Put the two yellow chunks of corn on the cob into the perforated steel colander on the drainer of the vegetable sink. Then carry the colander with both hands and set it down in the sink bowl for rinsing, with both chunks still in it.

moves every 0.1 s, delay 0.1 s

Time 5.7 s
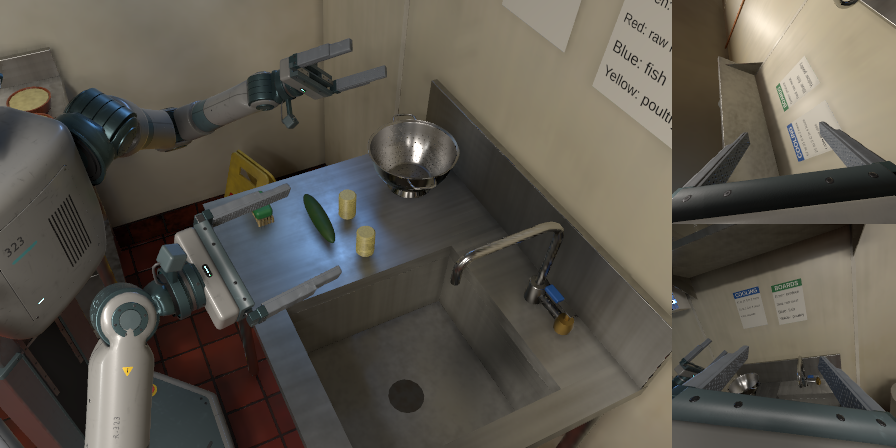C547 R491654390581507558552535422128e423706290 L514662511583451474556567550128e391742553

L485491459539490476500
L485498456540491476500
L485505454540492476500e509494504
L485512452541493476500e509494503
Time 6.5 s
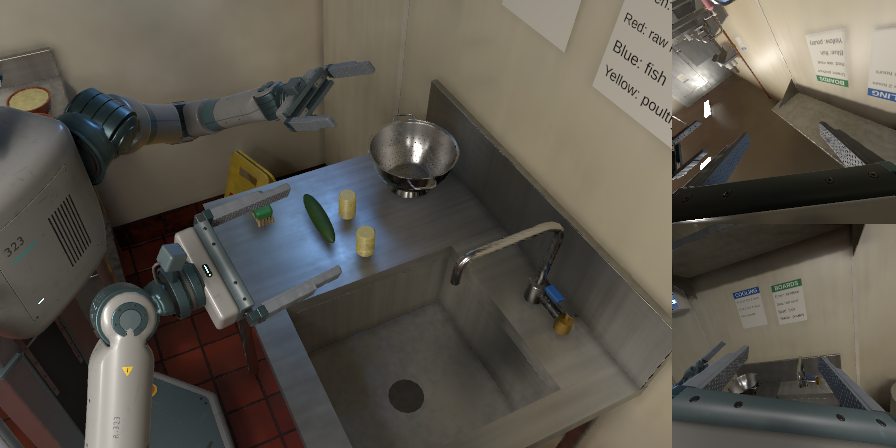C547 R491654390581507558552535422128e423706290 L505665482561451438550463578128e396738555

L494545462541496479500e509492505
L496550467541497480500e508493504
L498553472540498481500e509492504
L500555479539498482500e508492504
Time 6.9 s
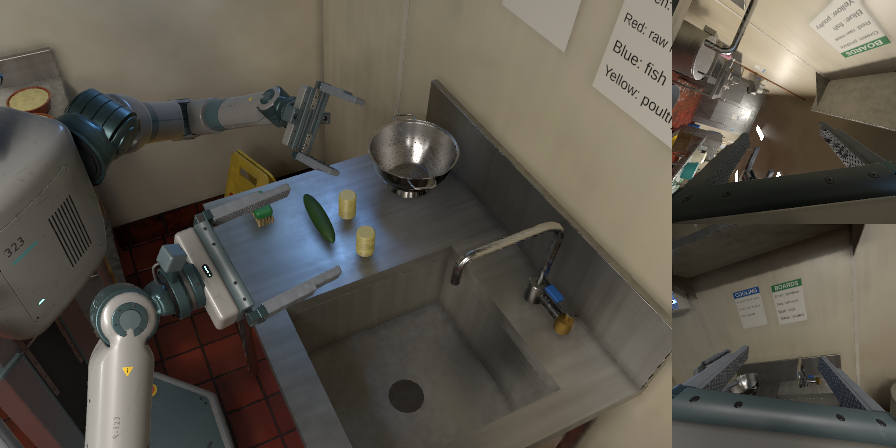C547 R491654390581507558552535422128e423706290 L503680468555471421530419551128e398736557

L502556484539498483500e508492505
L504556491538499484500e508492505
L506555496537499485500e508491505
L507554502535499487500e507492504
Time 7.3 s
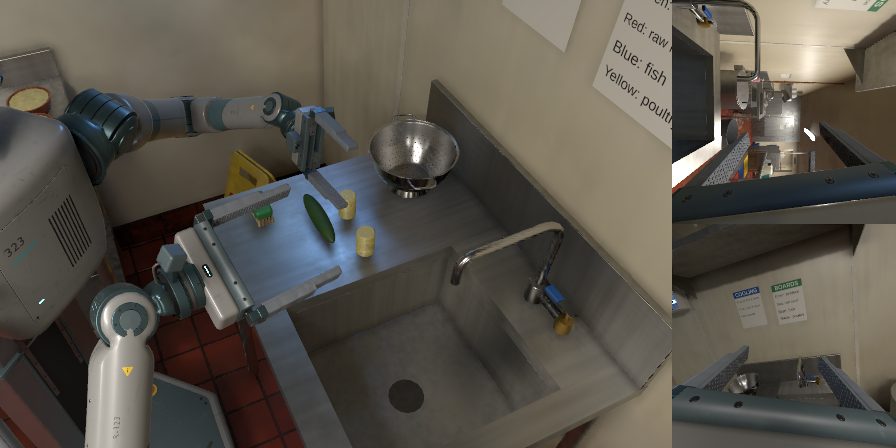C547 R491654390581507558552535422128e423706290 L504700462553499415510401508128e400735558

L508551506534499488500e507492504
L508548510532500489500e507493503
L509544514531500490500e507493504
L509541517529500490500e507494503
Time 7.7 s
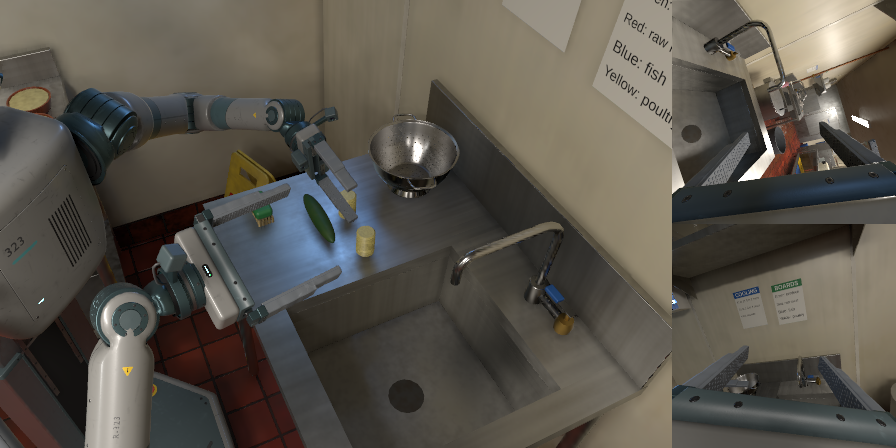C547 R491654390581507558552535422128e423706290 L507719463556524421494406467128e402732559

L510537519528500491500e506495503
L509533521526500492500e506495502
L509528521524499493500e506495502
L508525521522499494500e505496502
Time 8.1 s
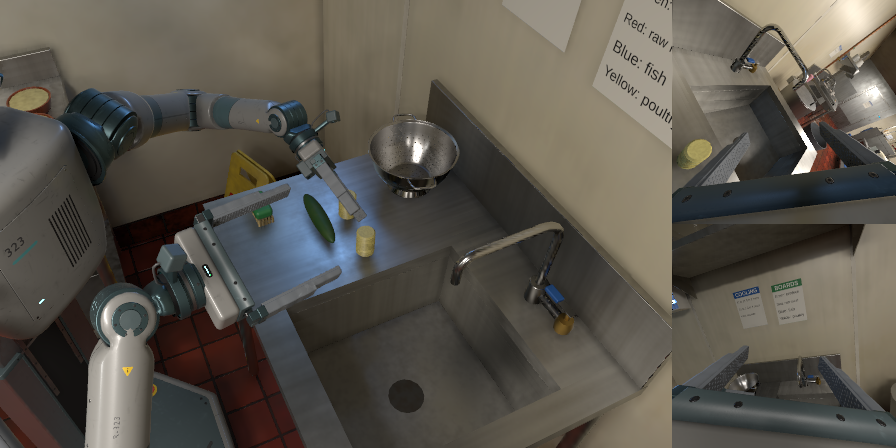C547 R491654390581507558552535422128e423706290 L511733470559543432484423438128e404731559

L507521520520499495500e505497501
L506517520518500496500e505497501
L505514518516500496500
L505512516513500497500
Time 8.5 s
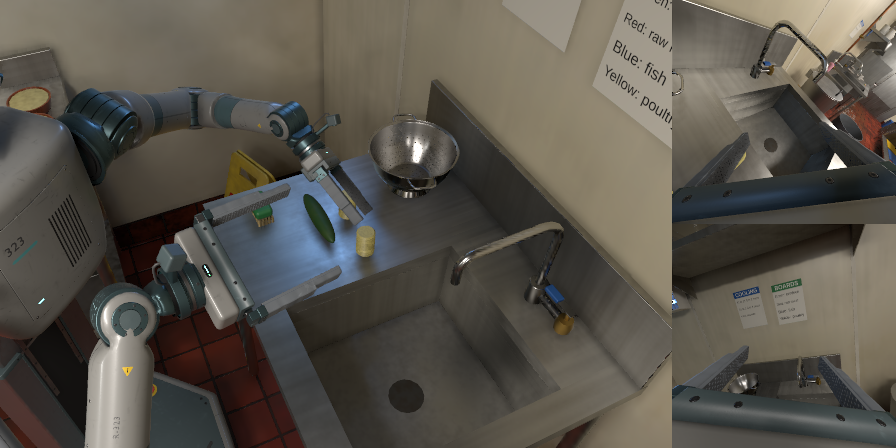C547 R491654390581507558552535422128e423706290 L514741477563554445480442421128e405730560

L504510513511499497500
L503507511509499498500e503500499
L501504508507499498500
L500502505505500499500
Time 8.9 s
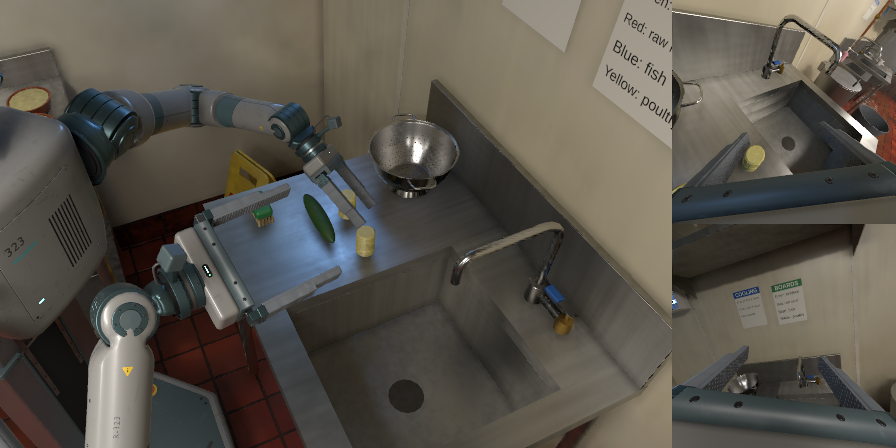C547 R491654390581507558552535422128e423706290 L516745482565560453479455413128e405729561

hold
hold
L499499500
hold
hold
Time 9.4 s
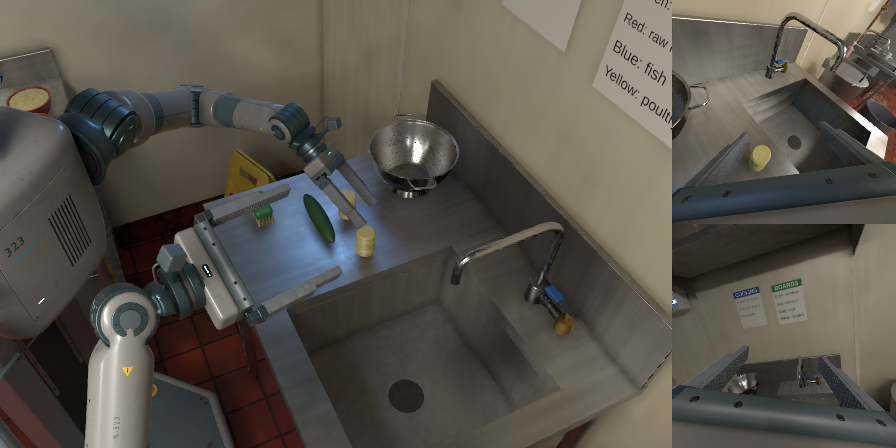C547 R491654390581507558552535422128e423706290 L517746484566561456478459411128e405729560

hold
hold
L498498499
L497497499
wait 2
L498499499
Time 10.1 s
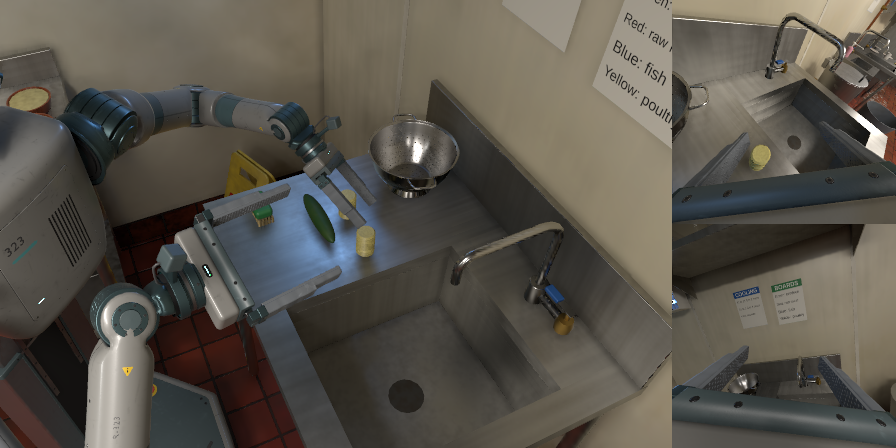C547 R491654390581507558552535422128e423706290 L516746484566561456478459411128e405728561

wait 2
L498507501504498502494
L498517504509497505500
L497527507514496508494
L497533509518495510500
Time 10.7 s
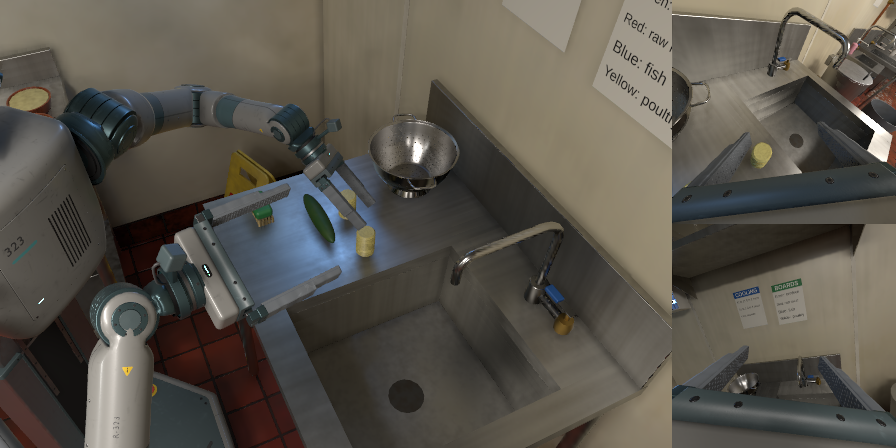C547 R491654390581507558552535422128e423706290 L516748484565564459481462409122e407728560

L497536510520494512494
L497537511520493512500
L497537512520493512494
L499537511519494511500
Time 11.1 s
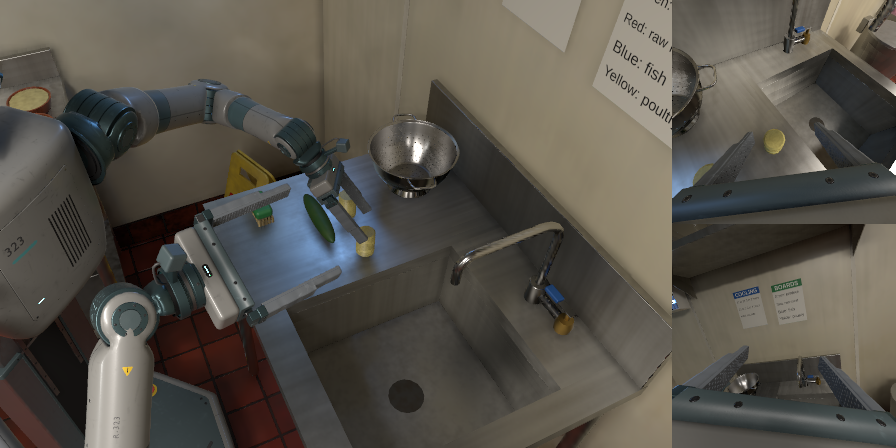C547 R491654390581507558552535422128e423706290 L516761487557579479491481402110e418725560

L504536508514496508494
L509536504509498505500
L511531501504499502494
L510523500
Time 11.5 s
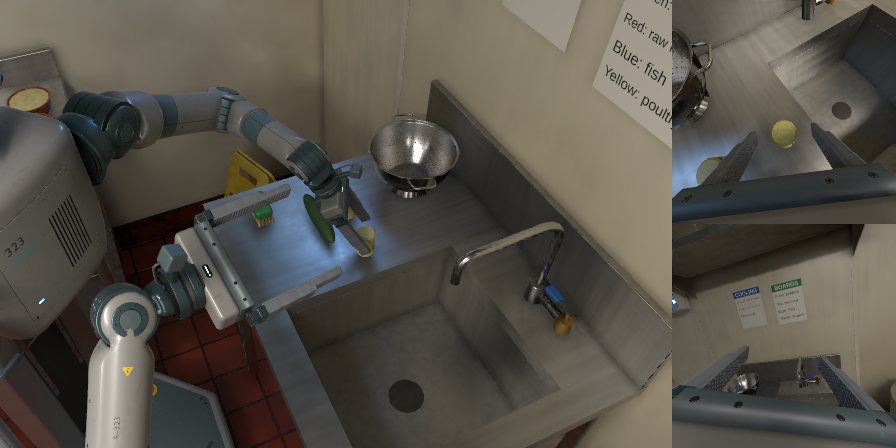C547 R491654390581507558552535422128e423706290 L517774491549587498498499400098e427728554

L506513499500500500494
L502505499
L499500499500500500494
hold
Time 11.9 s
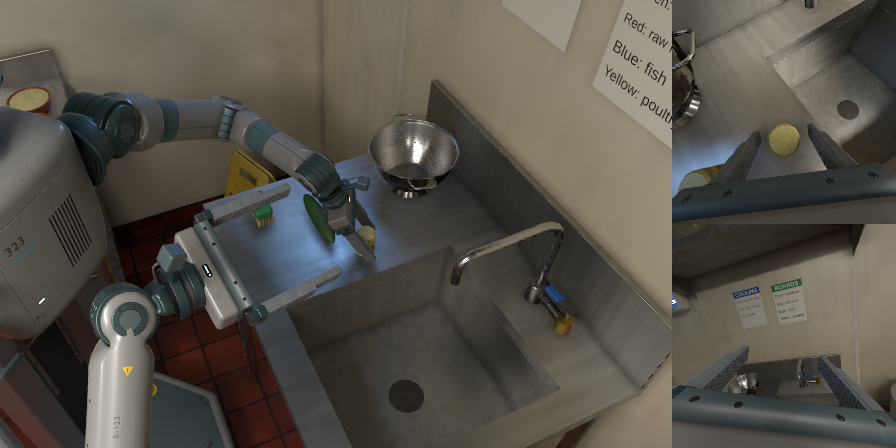C547 R491654390581507558552535422128e423706290 L520781491548588499498500400086e428731551

L499498499500500500494
L499499500
L499499500500500500494
hold
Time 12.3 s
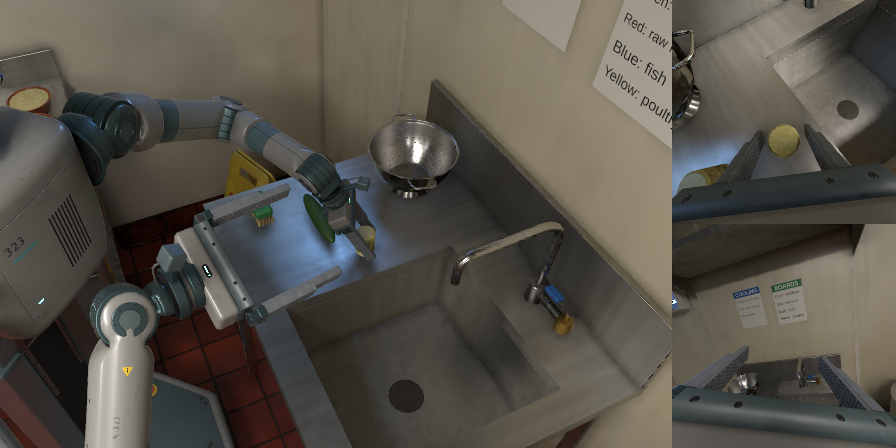C547 R491654390581507558552535422128e423706290 L520781491548588499498500400074e428731551

L498498499500500499494
hold
L499499499500500500494
L499499500
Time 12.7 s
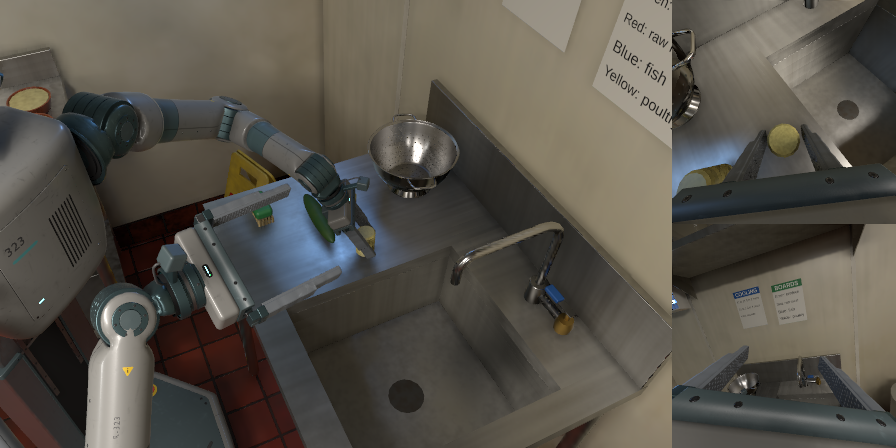C547 R491654390581507558552535422128e423706290 L520781491549587499498500400056e427732551

L499499500500500500494
hold
L499498500500500500494
hold
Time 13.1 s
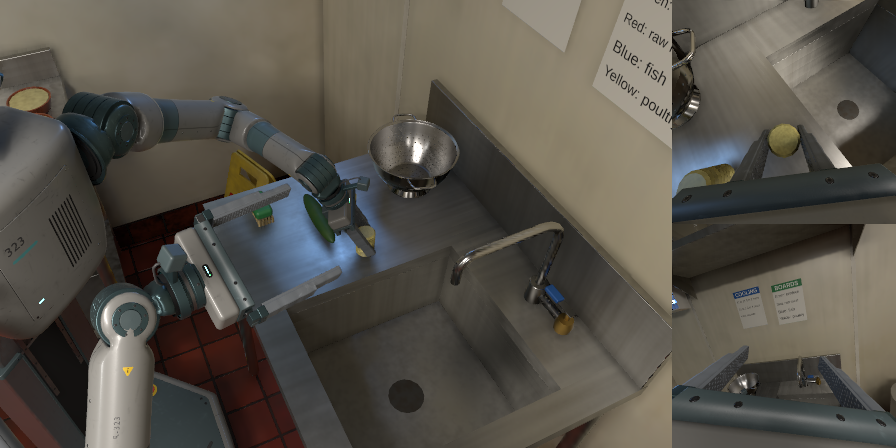C547 R491654390581507558552535422128e423706290 L520781491548587499498500400050e427732551

L499498499500500500494
hold
L498499499500500500494
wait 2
L500486501
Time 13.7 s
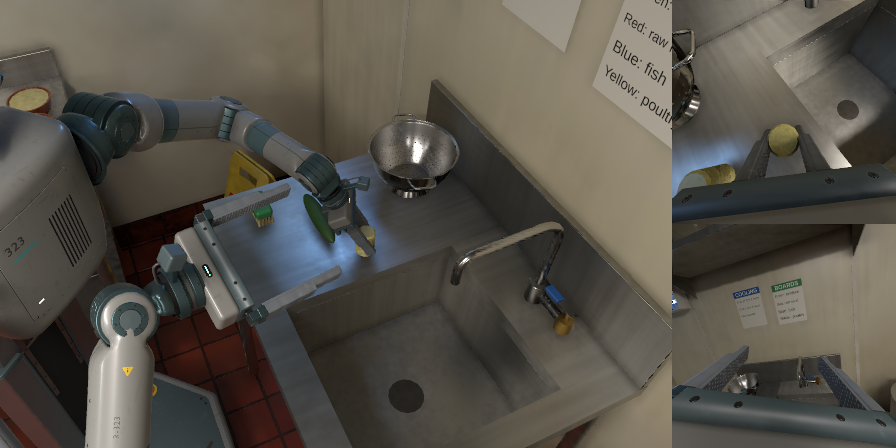C547 R491654390581507558552535422128e423706290 L520781491548588499498500400043e428731551

L502472505500499500500
L508456514500496499500
L512449524500493500500
L517445532500491500500
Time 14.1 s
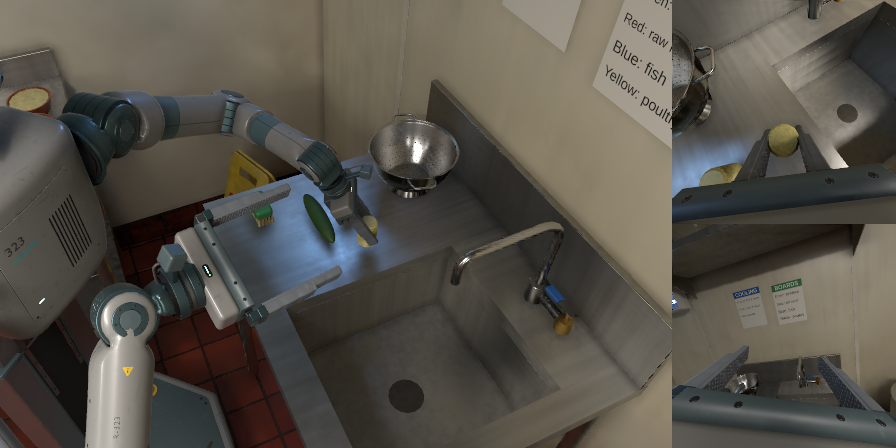C547 R491654390581507558552535422128e423706290 L522771494549587500501500400043e429728553

L519446536500489500500
L522449539500489500500
L524454542501489500500
L526461547501489499500
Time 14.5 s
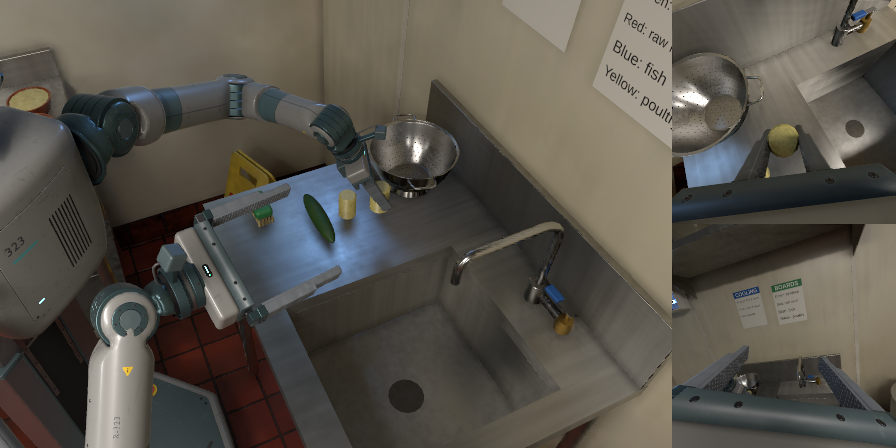C547 R491654390581507558552535422128e423706290 L529753506548588506513499401043e434718556

L528470551501488499500
L530479555500488499500
L532488557500489500500
L532495558500489500500
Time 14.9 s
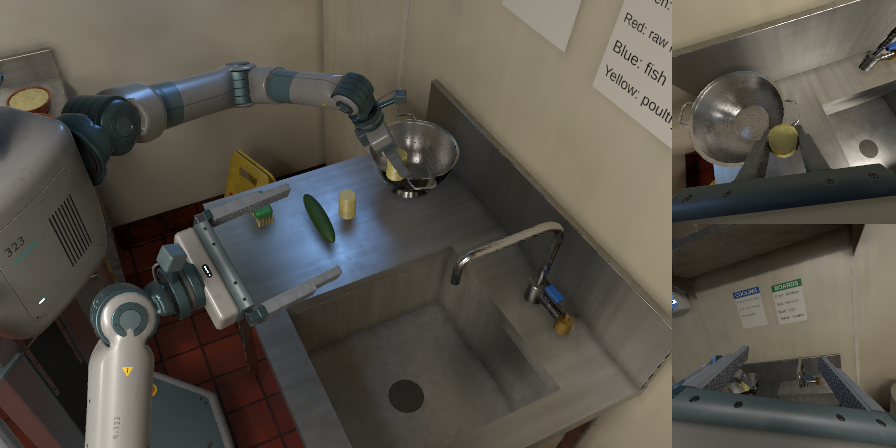C547 R491654390581507558552535422128e423706290 L540744524546588512526500404043e438710558

L532500558501490499500
L532502558501490499500
L531503556501490499500
L527503548501491499500
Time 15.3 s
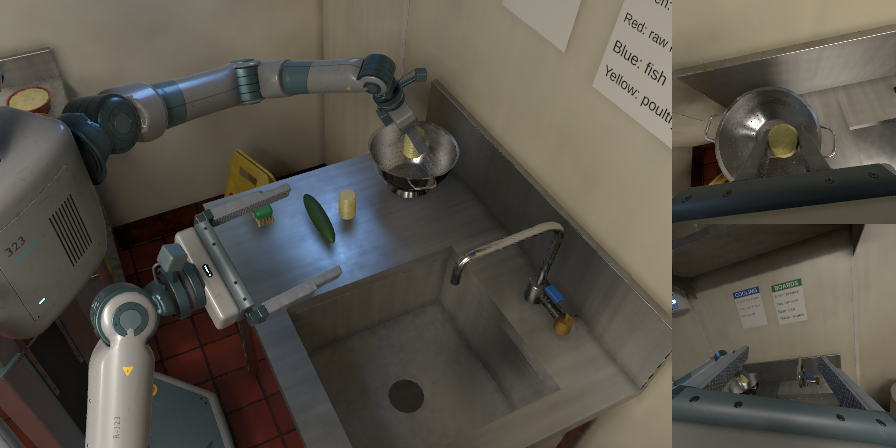C547 R491654390581507558552535422128e423706290 L551744545544588518538499407043e442708557

L520502538501493499500
L511501522
L504499510501498499500
hold
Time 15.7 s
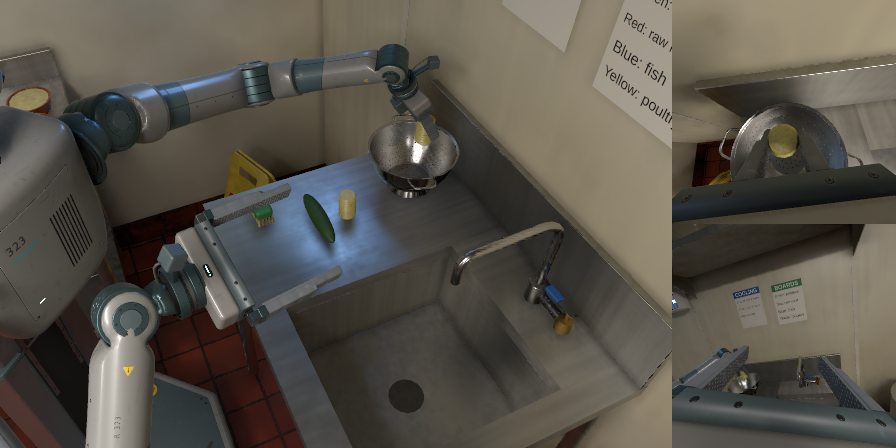C547 R491654390581507558552535422128e423706290 L558745558543588521545500411043e447707554

hold
hold
L499514500
L498530500e498517494
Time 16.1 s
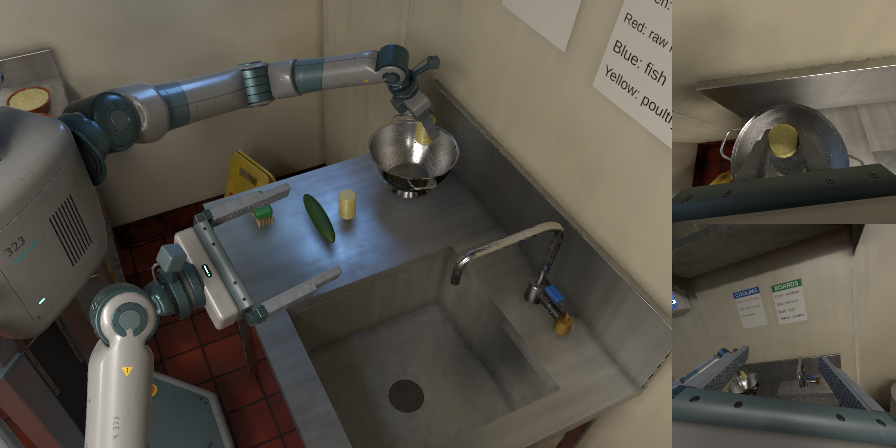C547 R491654390581507558552535422128e423706290 L559745558543587522545500411043e447707553

L497548500
L497555501
L497555501
L497549500
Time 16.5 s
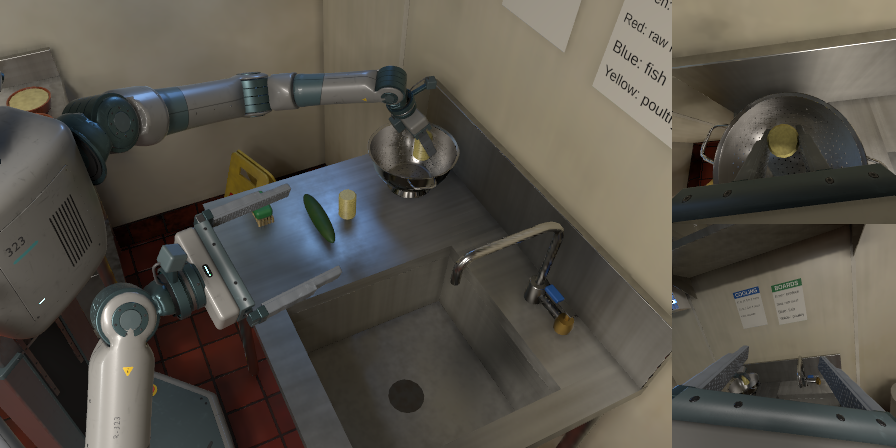C547 R491654390581507558552535422128e423706290 L558762558543588522545500411043e445713552

L498535499
L498523499501500500519
L498511499
L498504499500500500500
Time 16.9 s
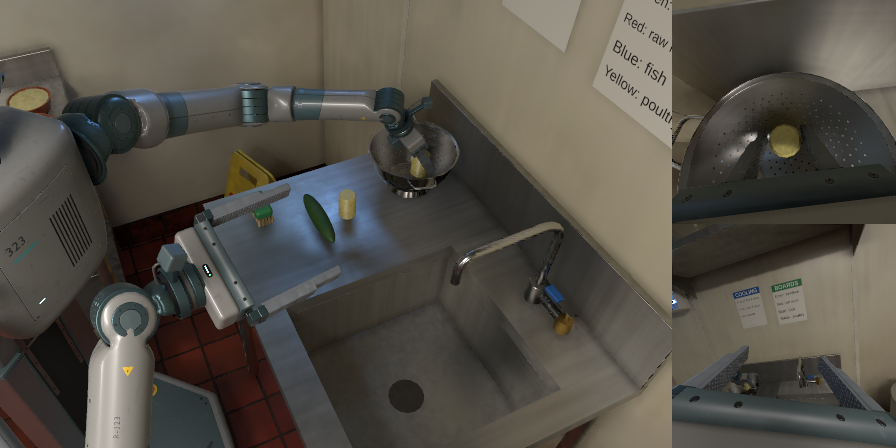C547 R491654390581507558552535422128e423706290 L558775558543587522545500411062e444719550

hold
hold
hold
L498486500
L497472500
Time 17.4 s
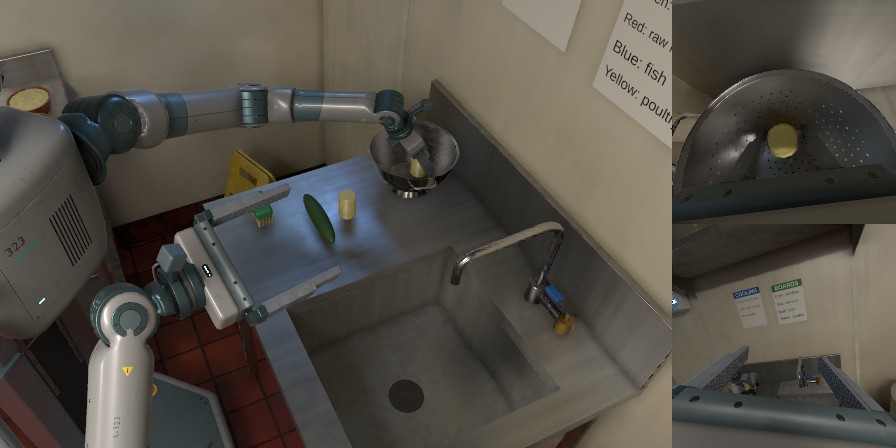C547 R491654390581507558552535422128e423706290 L558775558543588522545500411062e444719549

L495455498
L492446495500501500504e501480510
L485441491e497479513
L476443485500502500503e492478516
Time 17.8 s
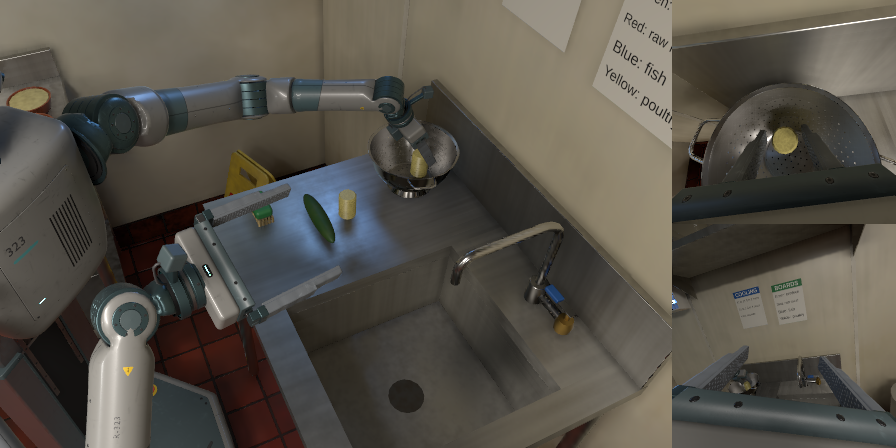C547 R491654390581507558552535422128e423706290 L557761557543587522545500411066e443712554

L462455477e480479521
L451469470e472482523
L444485466500501501500e468490521
L442495464500501501504e468501516
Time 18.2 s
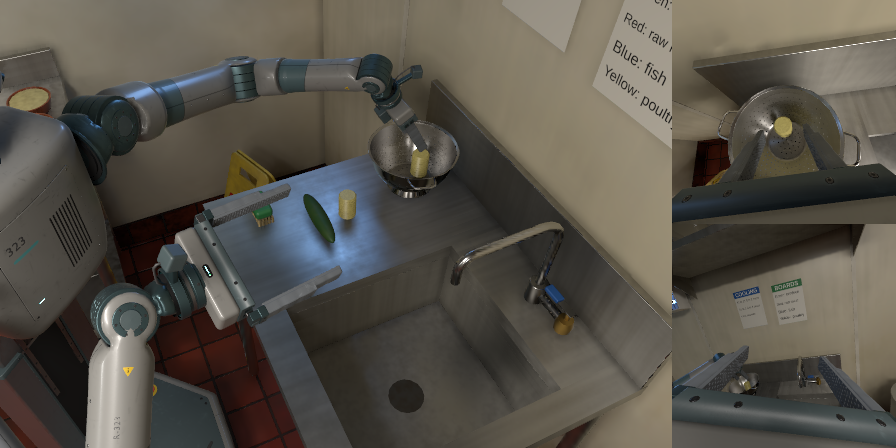C547 R491654390581507558552535422128e423706290 L547747551544587522544500410070e437706560

L442504463499502501500
L442509463499501501503
L442516463499501501500
L443521464500501501500
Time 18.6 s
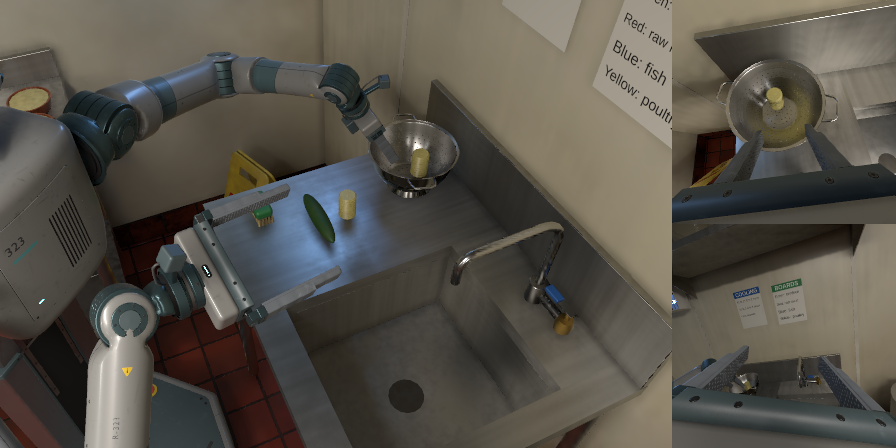C547 R491654390581507558552535422128e423706290 L527747538544587521542500409077e425709564

L445528465
L448531466500501501503
L456530470
L465525476499501500500
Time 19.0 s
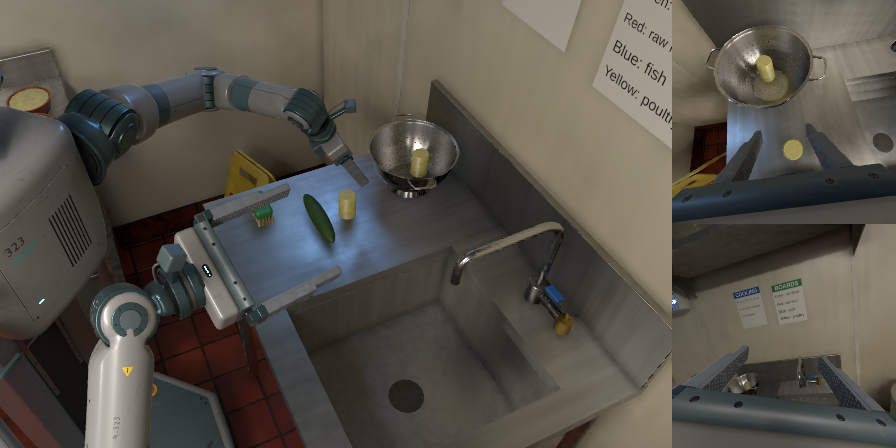C547 R491654390581507558552535422128e423706290 L509755526544587520541500409080e415719564

L478516485
hold
hold
hold
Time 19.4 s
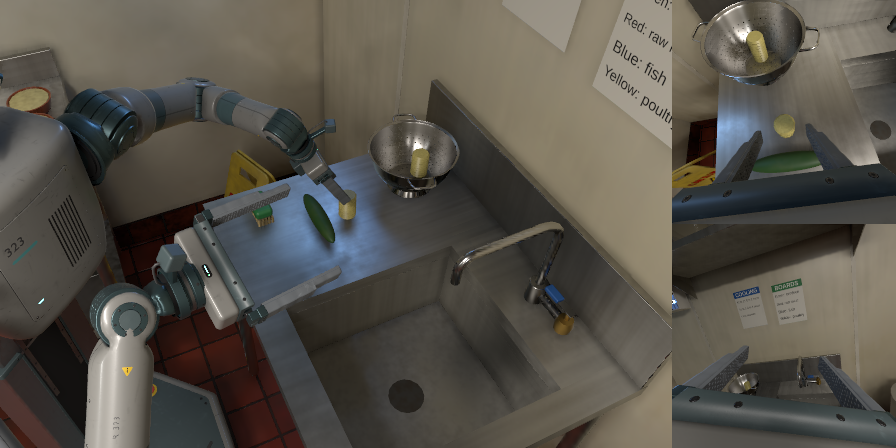C547 R491654390581507558552535422128e423706290 L500762520545587519540500408080e409725562

hold
L503508501
L508519503
L512529505
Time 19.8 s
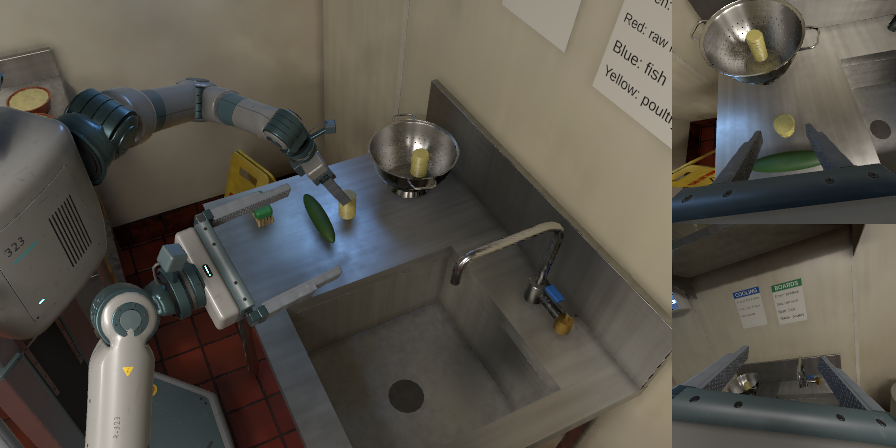C547 R491654390581507558552535422128e423706290 L501764520545587519540500408080e409726562

L514532506500500500497
L514531506
L513528505500500500494
L510522504
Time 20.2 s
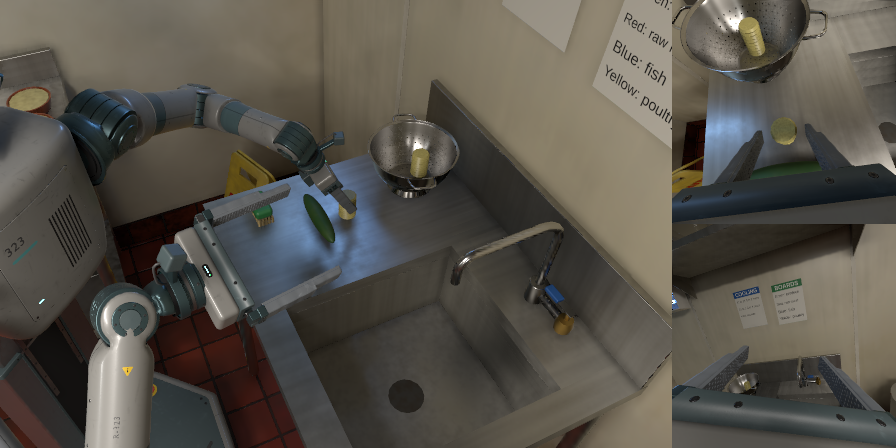C547 R491654390581507558552535422128e423706290 L505774522544588519540500409077e409729560

L507515503500500500496
L504508502
hold
L499500499
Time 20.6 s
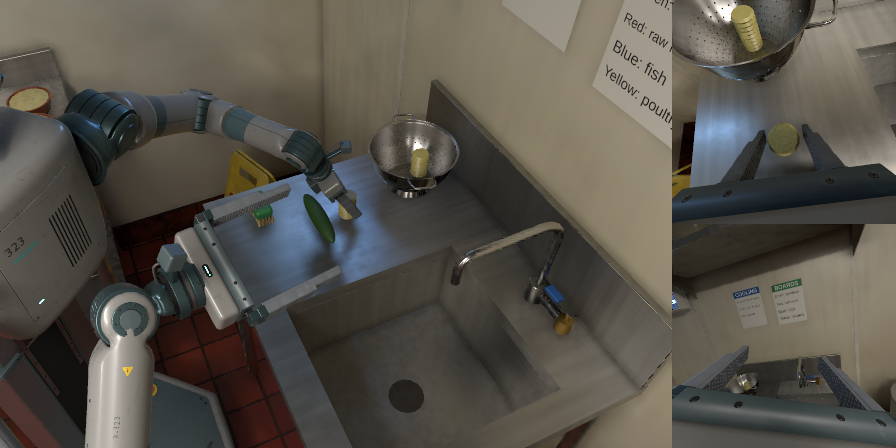C547 R491654390581507558552535422128e423706290 L509781524544588519540500409066e409731558

L498499499501501499494
hold
L498499500500500500494
L499498500
